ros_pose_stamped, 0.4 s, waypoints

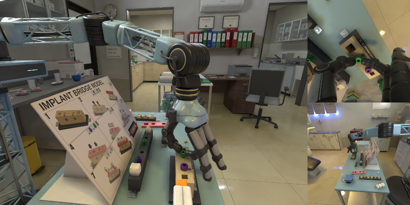R 900 -39 929, 0 0 -100, 85 -53 0, 12, tips 0 -19 158, 30 105 172, 0 16 160, -30 95 176. Camera 916 -481 1224, -23 93 -29, 97 23 -1
pose: {position: {x: 0.8999, y: -0.0392, z: 0.9293}, orientation: {x: 0.876, y: 0.483, z: -0.002, w: 0.001}}
gripper: {position: 0.0118}
thumb: {thumb_x: 0.0000, thumb_y: -0.0193, thumb_z: 0.1576}
index: {index_x: 0.0303, index_y: 0.1053, index_z: 0.1721}
middle: {middle_x: 0.0000, middle_y: 0.0158, middle_z: 0.1601}
ring: {ring_x: -0.0303, ring_y: 0.0951, ring_z: 0.1759}

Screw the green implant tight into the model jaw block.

pose: {position: {x: 0.8988, y: -0.0394, z: 0.9280}, orientation: {x: 0.904, y: 0.428, z: -0.002, w: 0.002}}
gripper: {position: 0.0000}
thumb: {thumb_x: 0.0000, thumb_y: -0.0141, thumb_z: 0.1553}
index: {index_x: 0.0303, index_y: 0.1084, index_z: 0.1700}
middle: {middle_x: 0.0000, middle_y: 0.0053, middle_z: 0.1555}
ring: {ring_x: -0.0303, ring_y: 0.0950, ring_z: 0.1759}
